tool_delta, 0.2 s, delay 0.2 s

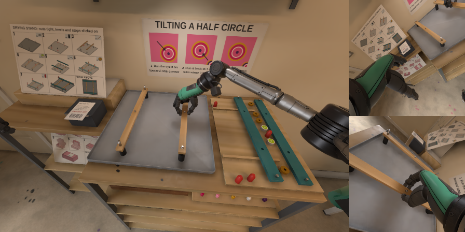R 56 412 469, -1 100 -1, -99 -1 11, 19, tips 15 32 123, 23 65 125, 5 66 125, -10 43 56, -22 42 51. L -405 272 178, 1 100 0, -11 0 -99, 96, tips 15 12 123, 21 -106 124, 4 -106 125, -13 -107 122, -28 -104 102. Base. Head -15 38. Camera 490, 2 68 73, 100 -2 0

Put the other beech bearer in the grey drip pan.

R501500509500500500485t505534484i498482493m500481492r500500500l501500500 L500500500 E499500
